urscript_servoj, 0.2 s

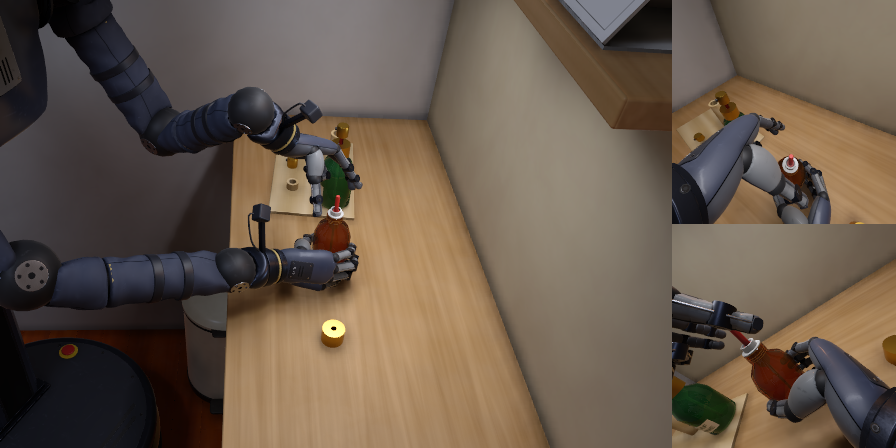R joints 43 -7 -71 46 -124 0 -118, 592 244 60, -1 94 -34, 100 1 0, 59, tips 15 10 124, 21 83 125, 4 85 125, -12 85 121, -28 80 110. L joints 23 12 -16 110 -18 -101 97, 587 250 169, 52 -18 -83, -23 -97 7, 96, tips 15 12 123, 24 -105 125, 6 -106 125, -10 -40 65, -21 -39 59. Torso joints 796. Base. Camera 843 -598 865, -21 73 -65, 92 37 11
servoj([0.7577, -0.1151, -1.2349, 0.8073, -2.1695, -0.0038, -2.0557]) # right
rq_move(99) # right
set_thumb([0.015, 0.010, 0.124]) # right
set_index([0.021, 0.083, 0.125]) # right
set_middle([0.004, 0.085, 0.125]) # right
set_ring([-0.012, 0.085, 0.121]) # right
set_little([-0.028, 0.080, 0.110]) # right
servoj([0.3989, 0.2083, -0.2871, 1.9272, -0.3156, -1.7566, 1.6905]) # left
rq_move(0) # left
set_thumb([0.015, 0.012, 0.123]) # left
set_index([0.024, -0.105, 0.125]) # left
set_middle([0.006, -0.106, 0.125]) # left
set_ring([-0.010, -0.040, 0.065]) # left
set_little([-0.021, -0.039, 0.059]) # left
set_torso([0.796])
set_base([0.000, 0.000, 0.0000])

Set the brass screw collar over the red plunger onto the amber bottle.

servoj([0.7593, -0.1149, -1.2382, 0.8062, -2.1670, -0.0047, -2.0531]) # right
rq_move(139) # right
set_thumb([0.016, 0.048, 0.115]) # right
set_index([0.020, 0.062, 0.122]) # right
set_middle([0.005, 0.072, 0.123]) # right
set_ring([-0.012, 0.079, 0.121]) # right
set_little([-0.028, 0.079, 0.110]) # right
servoj([0.4368, 0.2045, -0.2849, 1.9400, -0.3083, -1.8063, 1.6543]) # left
rq_move(41) # left
set_thumb([0.015, 0.001, 0.124]) # left
set_index([0.024, -0.092, 0.126]) # left
set_middle([0.006, -0.094, 0.125]) # left
set_ring([-0.010, -0.040, 0.066]) # left
